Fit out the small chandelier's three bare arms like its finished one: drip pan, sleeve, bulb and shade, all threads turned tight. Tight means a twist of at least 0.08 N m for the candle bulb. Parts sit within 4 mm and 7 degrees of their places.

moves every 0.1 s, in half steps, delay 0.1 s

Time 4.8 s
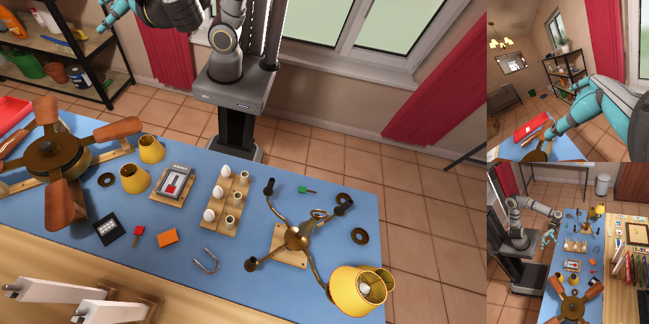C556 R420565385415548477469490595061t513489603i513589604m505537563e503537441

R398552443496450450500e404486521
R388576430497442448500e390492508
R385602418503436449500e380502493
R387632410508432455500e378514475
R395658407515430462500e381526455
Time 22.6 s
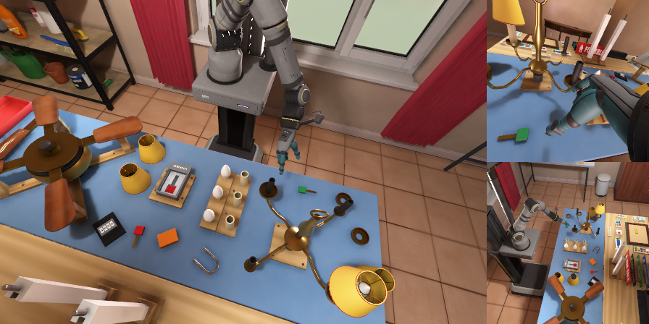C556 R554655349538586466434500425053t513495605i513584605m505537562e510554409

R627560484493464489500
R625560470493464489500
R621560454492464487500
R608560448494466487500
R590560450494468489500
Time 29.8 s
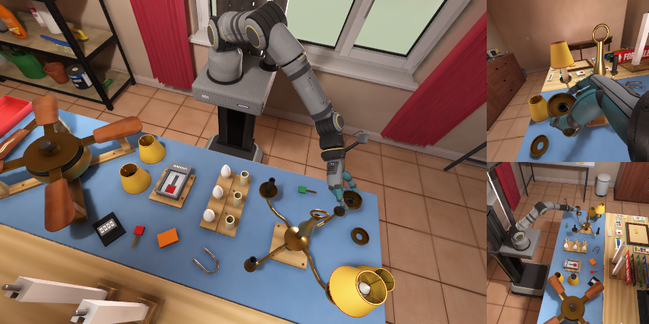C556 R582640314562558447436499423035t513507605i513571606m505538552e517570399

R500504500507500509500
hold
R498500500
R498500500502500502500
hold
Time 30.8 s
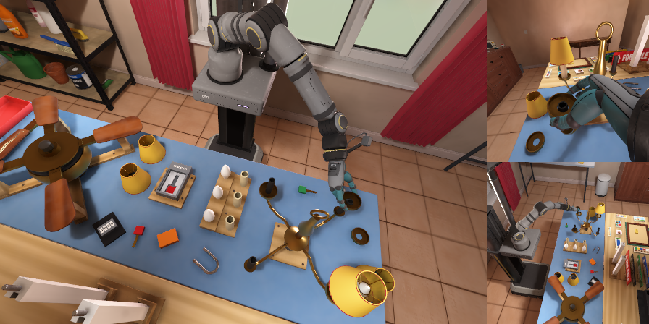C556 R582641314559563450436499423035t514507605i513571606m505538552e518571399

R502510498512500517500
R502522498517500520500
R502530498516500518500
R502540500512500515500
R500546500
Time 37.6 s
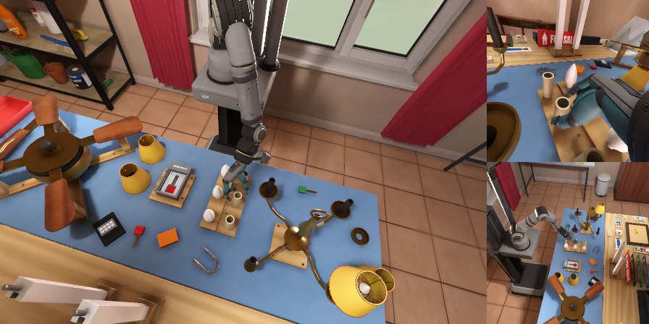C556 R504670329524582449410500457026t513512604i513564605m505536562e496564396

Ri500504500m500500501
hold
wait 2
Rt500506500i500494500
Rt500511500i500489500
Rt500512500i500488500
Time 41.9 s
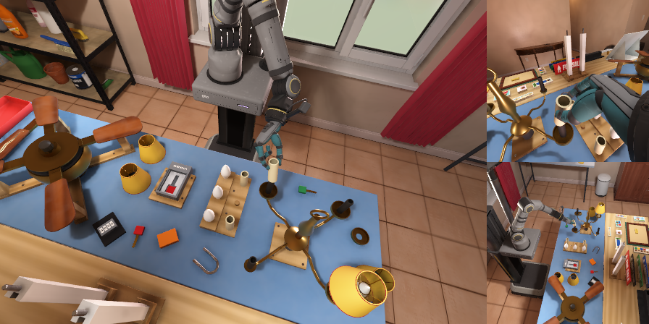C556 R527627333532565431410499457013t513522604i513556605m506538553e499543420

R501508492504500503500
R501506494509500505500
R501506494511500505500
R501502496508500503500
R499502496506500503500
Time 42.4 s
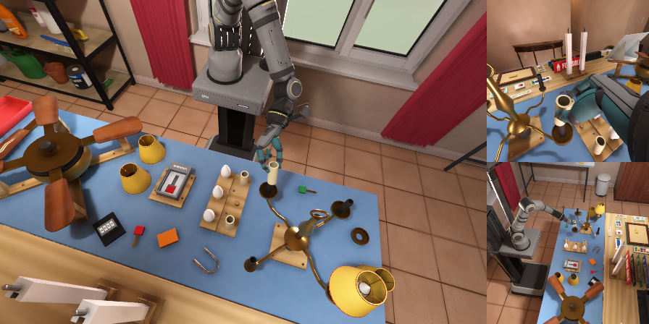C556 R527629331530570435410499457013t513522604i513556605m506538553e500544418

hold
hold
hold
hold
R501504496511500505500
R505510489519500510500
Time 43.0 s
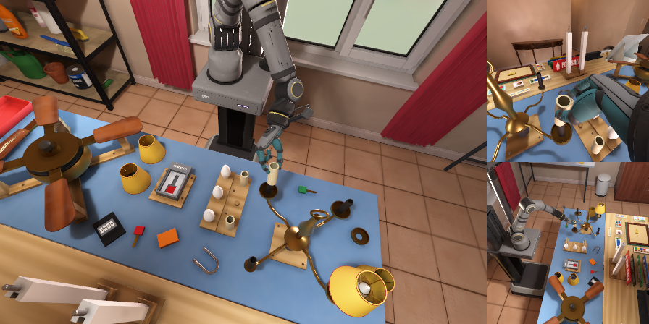C556 R527629331529572436410498457013t513522604i513556605m506538553e500545418

R506520485524500511500
R504530485523500509500
R503542492517500506500
R501550496511500505500
R500550498
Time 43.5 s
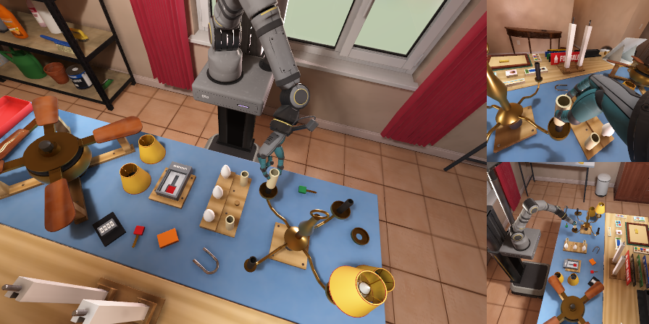C556 R528636329524581447410499457013t513522604i513556605m506538553e501548412

R498548498
R498540500
R498530500
R498522500
R498514500
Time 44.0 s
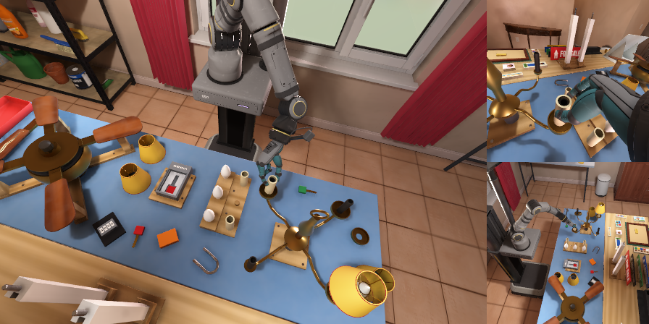C556 R528644329524582447410499457013t513522604i513556605m506538553e503552408

hold
R498502500
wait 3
Rt501510498i501490498
Rt500503499i500497499
Rt500499500i500501500
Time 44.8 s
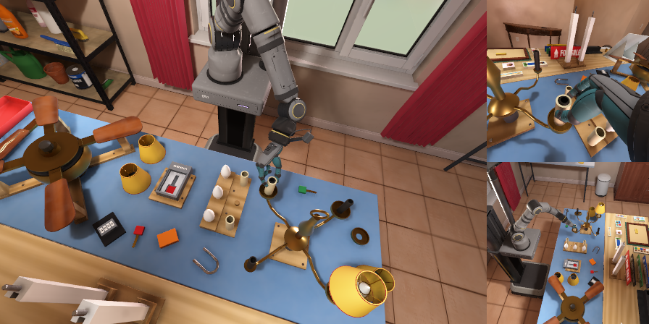C556 R528645329524582447410499457013t513522604i513556605m506538553e503553408

Rt500498500i500501500
Rt500498500i500502500
Rt500498500i500502500
Rt500494500i500506500m500500501
Rt500491500i500509500m500499505
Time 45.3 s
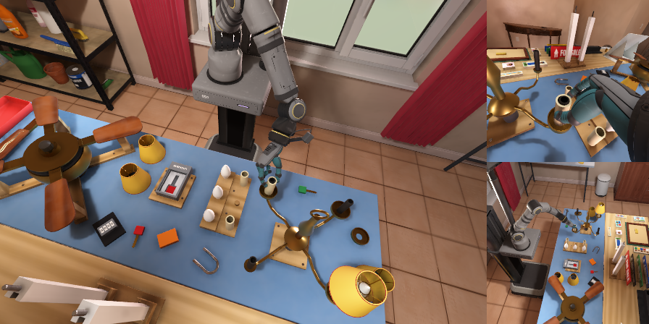C556 R528645329524582447410499457017t513519604i513559605m506538553e503553408

Ri500508500m500500505
Rm500500505
Ri500503500m500500505
hold
R498498500m500499503
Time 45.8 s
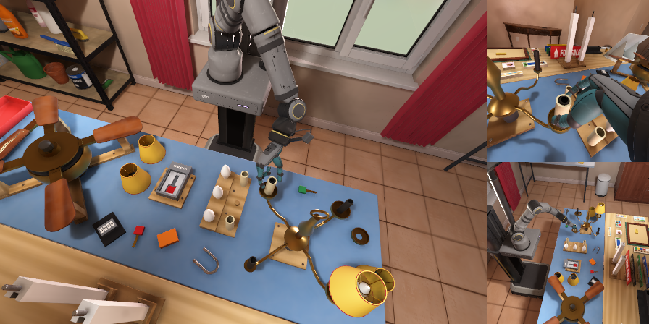C556 R528645329524582447410499457029t513511604i513568605m506537560e503553408

R495490505m500500502
R492480513
R487464524
R482454535502500500500
R472454548510504503500
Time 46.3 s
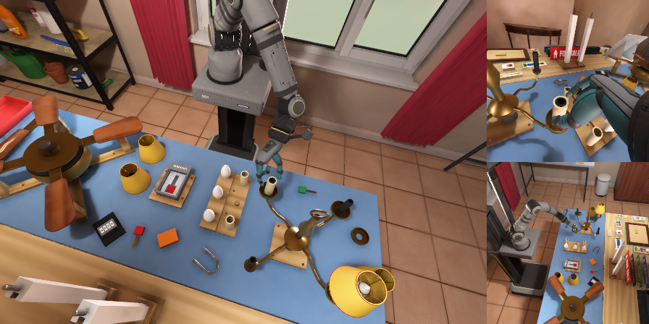C556 R527642331524582447410499457030t513510604i513569605m506537562e501549412

R462470561519510508500
R452506567521512509500
R445540570519510508500
R429548578508504503500
R420542583498500496500
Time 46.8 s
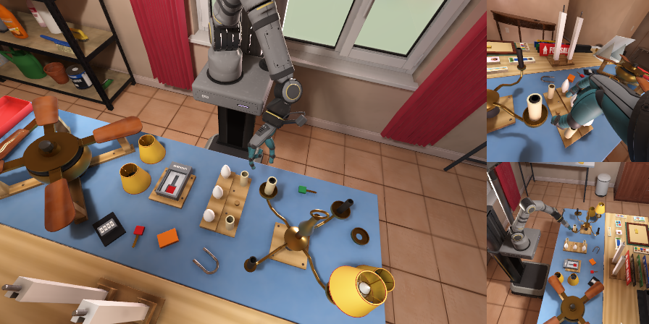C556 R519641344518588455407499462030t513510604i513569605m506537562e498544418

R425540572487494494500
R440548552483492492500
R465550525485492492500
R486544504489492491500
R498530496
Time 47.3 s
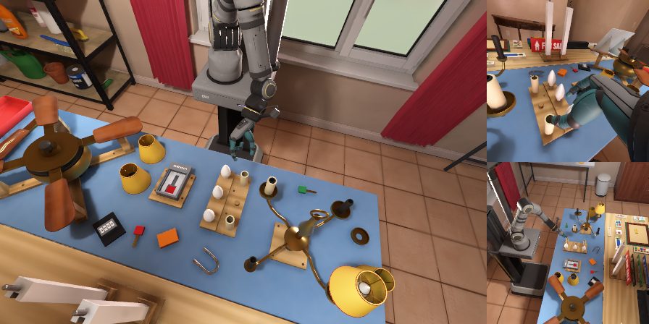C556 R507650355523583449409499458030t513510604i513569605m506537562e497544419

R501518494496498497500
hold
hold
hold
hold
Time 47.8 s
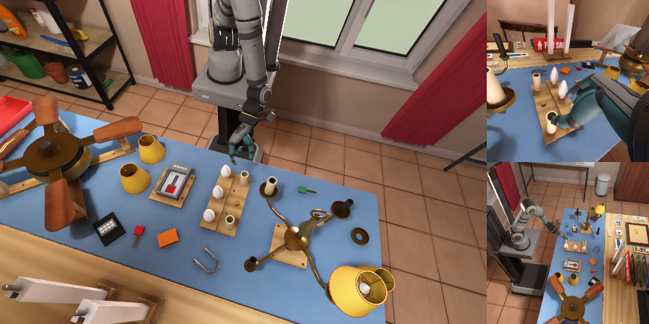C556 R508653354525581447410500457030t513510604i513569605m506537562e497545416

R499508494
R503518490
R506532485
R508544483
R508562481
R508574481
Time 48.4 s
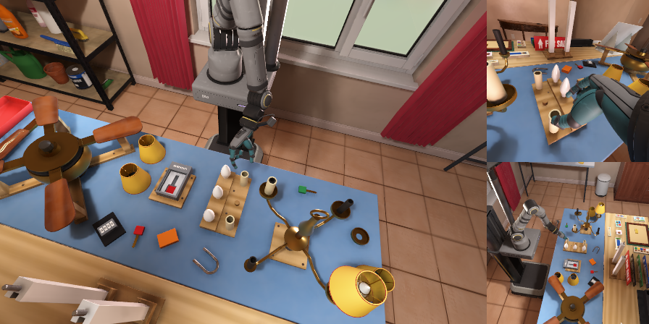C556 R509658352525581447410500457030t513510604i513569605m506537562e499550409

R504570485
R503554490
R499536496
R500520498
R500510500
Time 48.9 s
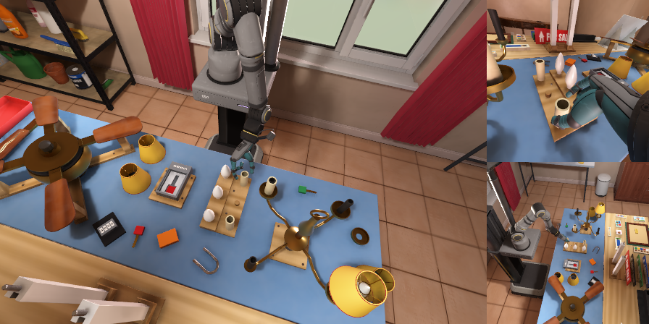C556 R510670349525581447410500457030t513510604i513569605m506537562e501559401

hold
hold
hold
Rt500503500i500497500
Rt500509500i500491500
Rt500512500i500488500
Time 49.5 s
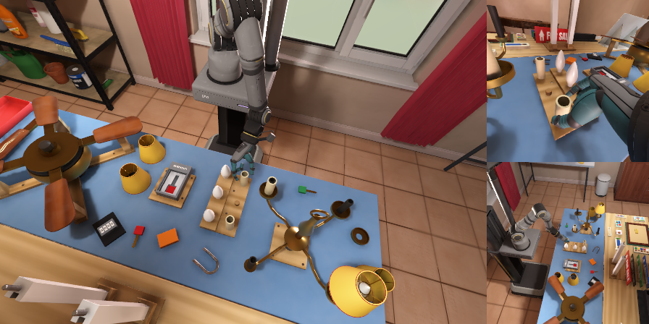C556 R510671349525581447410500457026t513513604i513566605m506537562e501560400

Rt500511500i500488500
Rt500502500i500497500
Rt500504499i501496499m500500499
Rt500508498i501491498m500500497
Rt501513497i502488497
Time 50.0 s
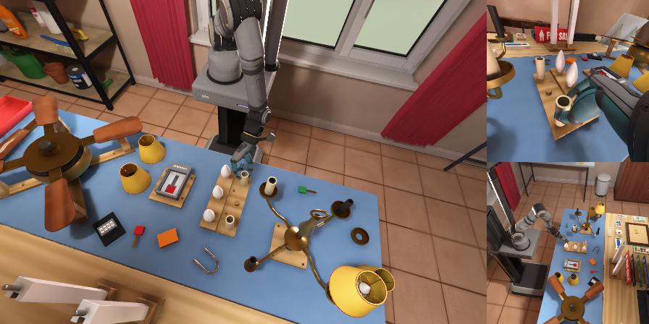C556 R510671349525581447410500457013t513521604i513557605m506537561e501560400

R498498500m500500497
R498488500t501513497i501487497m500500497
R498476500i501487496
R498456500m500500497
R502438500500498500500t501513496
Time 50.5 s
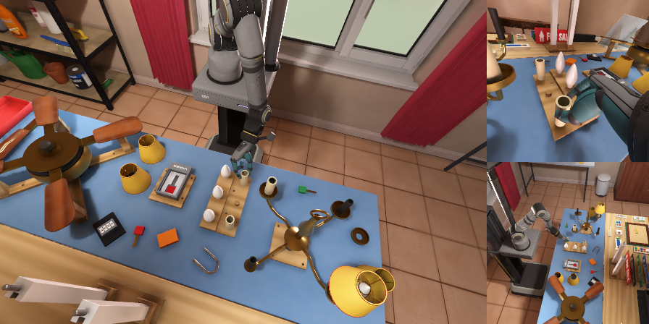C556 R510668349525581447410500457012t513521604i513555605m506537557e501557402

R514420502498494500500
R531408502496490499500t501514496m500500498
R559408504494486497500
R585414505493484495500
R605424501491484495500m500501498
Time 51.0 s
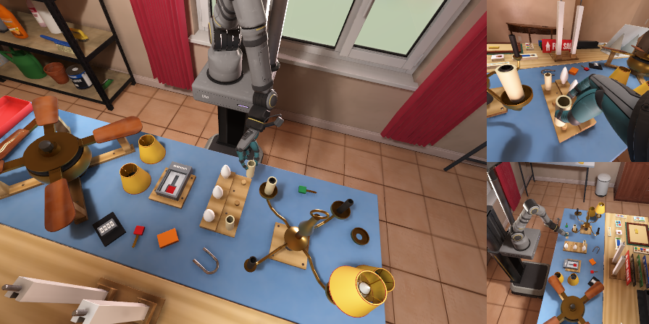C556 R518651350530579447413500451012t513522604i513556605m506537554e500546415

R617432497491482495500
R620436489491482495500
R618438479491482493500
R617438467493482493500
R613438457493482493500
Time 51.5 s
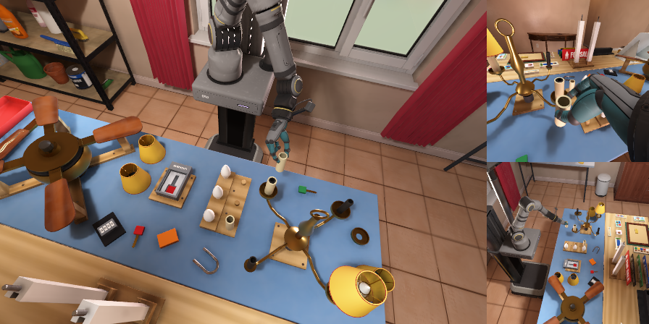C556 R542638347539575446419500441013t513522604i513556605m506538553e503545419

R610438447493482493500
R605438440493482493500
R600438431493482493500
R593438421491482493500
R585440412491482493500
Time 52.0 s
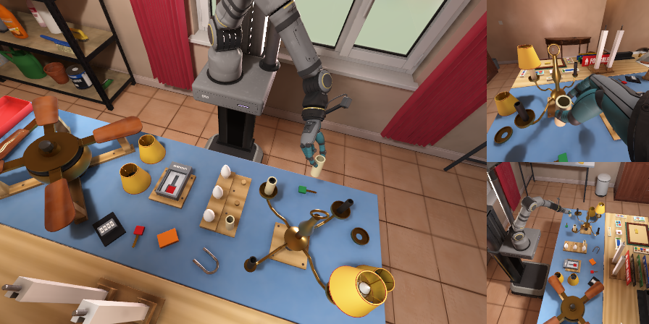C556 R564625334548571448427500432013t513522604i513556605m506538553e507548415

R579446407491482493500
R567468411493484493500
R554492420493486493500
R535516443495488495500
R520530465495492495500
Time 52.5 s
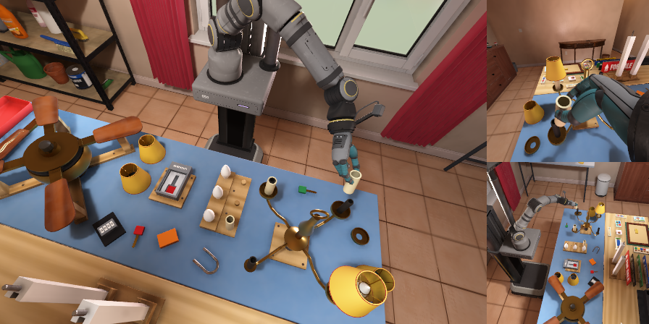C556 R578620318556566451435500424013t513522604i513556605m506538553e512557406

R506530483
R501522494
hold
R498504500
hold
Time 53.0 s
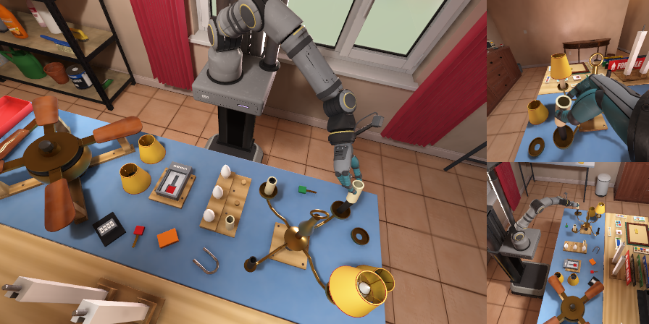C556 R579624316558565451436500423013t513522604i513556605m506538553e513560404

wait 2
R498500500
R498504502
R500508502498500498500
R500512502496500499500
R498512500
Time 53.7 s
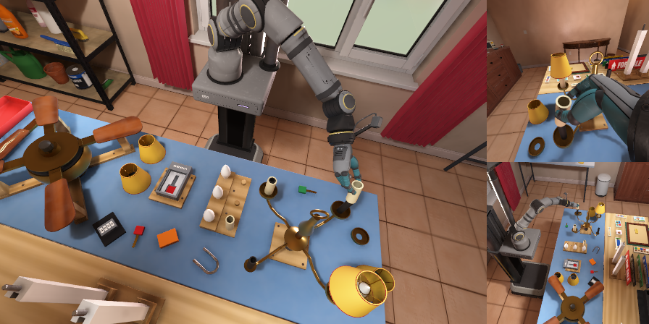C556 R579625316559564451436499423013t513522604i513556605m506538553e513561404

R498512498
R497510494
R499508494500500502500
R503506494502500504500
R503506496507500507500
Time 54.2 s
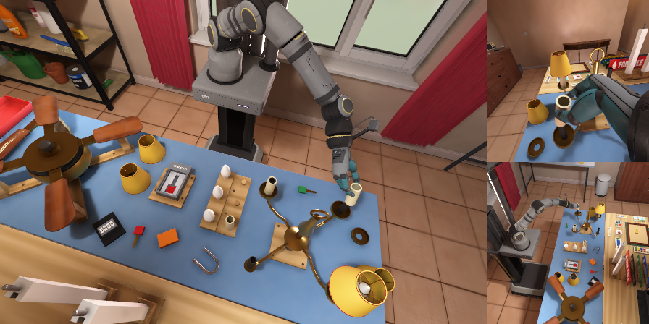C556 R580628315558565450436498423013t513522604i513556605m506538553e514562403

R505504495507500507500
R504504498507500507500
R502500498505500505500
hold
hold
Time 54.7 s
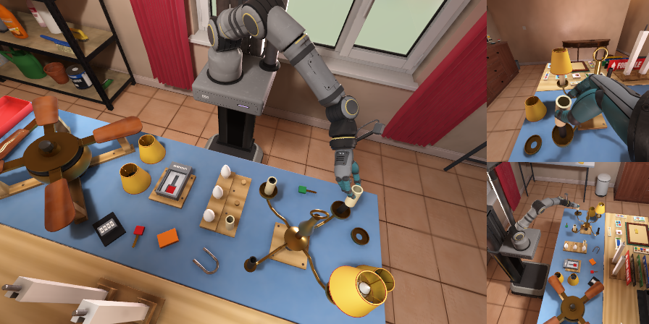C556 R580629314555569453436499423013t513522604i513556605m506538553e515564402

hold
R498500500
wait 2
R503504496507500509500
R507510493514500516500
R511520491517500520500
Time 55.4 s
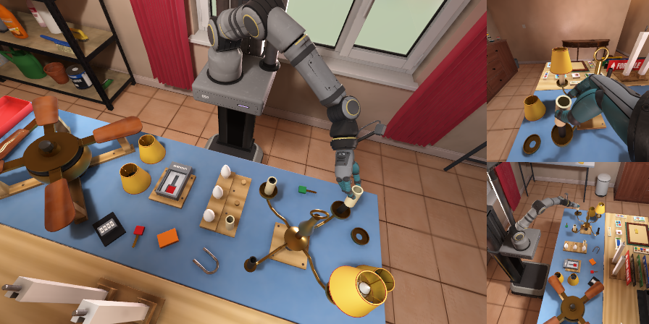C556 R581630314552572455436499423013t513522604i513556605m506538553e516566401

R509530493517500520500
R505540493
R504550498507500509500
R500550498
R498548500
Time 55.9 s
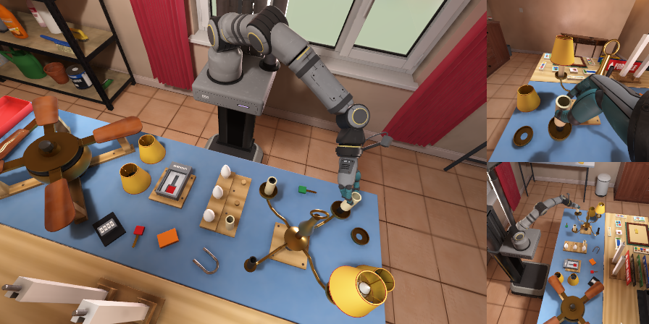C556 R582638313545580461436499423013t513522604i513556605m506538553e519573399

R498540500
R498530500
R498520500
R498512500
hold
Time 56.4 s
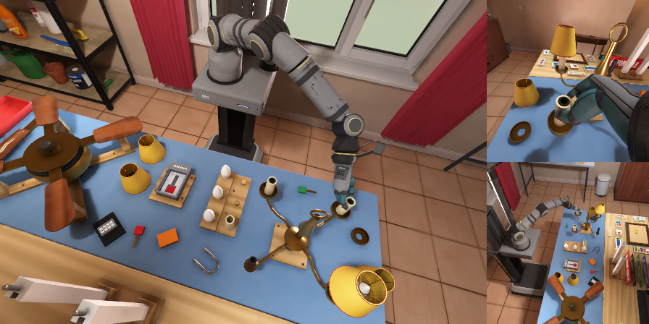C556 R582644313545581461436499423013t513522604i513556605m506538553e520576398

hold
hold
Rt501507499i501494499
Rt499500500i500499500
Rt500499500i500501500
Rt500498500i500501500
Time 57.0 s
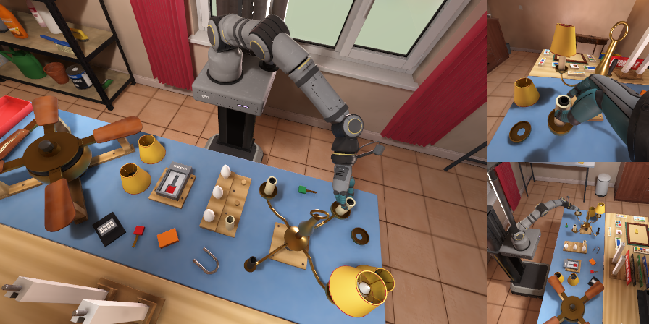C556 R582645313545580461436498423016t513520604i513558605m506538553e520576398

Rt500498500i500502500
R498500498t500497500i500503500
Rt500492500i500509500m500499503
Rt500487500i500514500m500500505
Rt499483500i500517500m500500505
Rt499482500i500518500m500500505
Rm500499504
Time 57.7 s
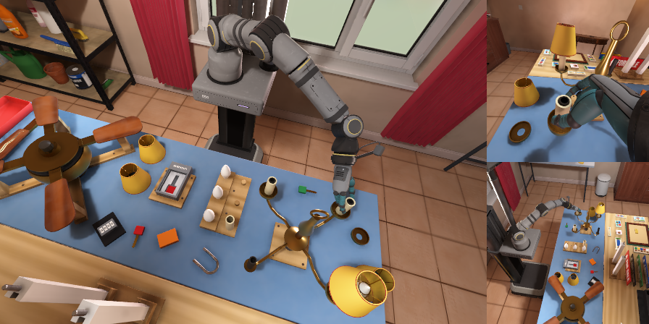C556 R582645313545580461436498423038t513505605i513574606m506538557e520577398

Rm500499504
hold
hold
R496496502
R493490505
R487478510
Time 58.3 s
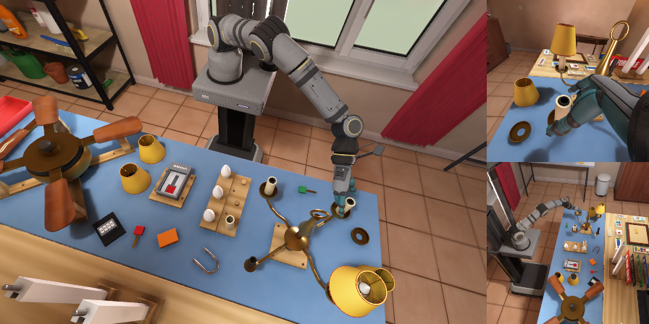C556 R582645313545581461436498423053t512495604i513583605m506537562e520576398

R482468514
R478456519
R478448517
R481446512
R491450505
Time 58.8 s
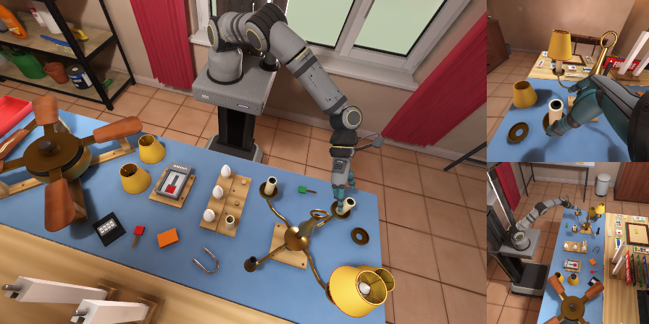C556 R579637316545580461436498423053t512495604i513583605m506537562e516568400

R496462502
hold
hold
hold
hold
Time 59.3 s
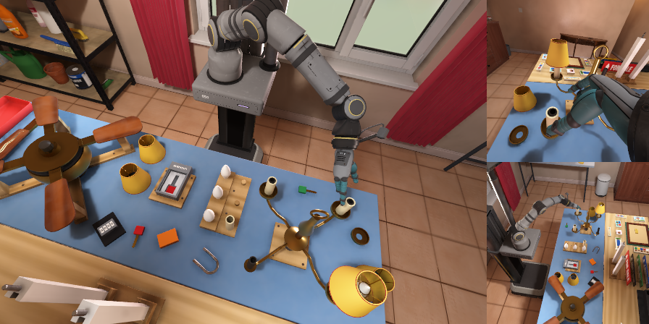C556 R578632316545580461436498423053t512495604i513583605m506537562e515566401

hold
B502506500
B506516500
B511527501
B516537501
B520546501
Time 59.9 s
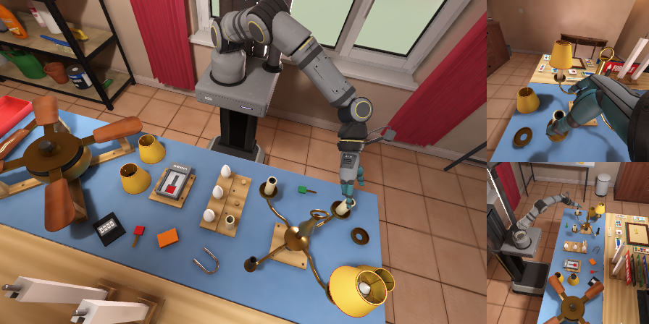C556 R585632311545580461436498423053t512495604i513583605m506537562e524566394

B522553501
B524558501
B525561501
B526562501
B525560501
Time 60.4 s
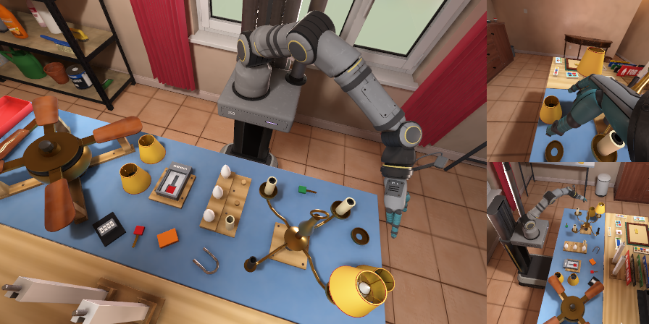C556 R611632291545580461437498423053t512495604i513583605m506537562e550566373

R498498500 B523557501
B521551501
B518544501
B515535500
B510524500
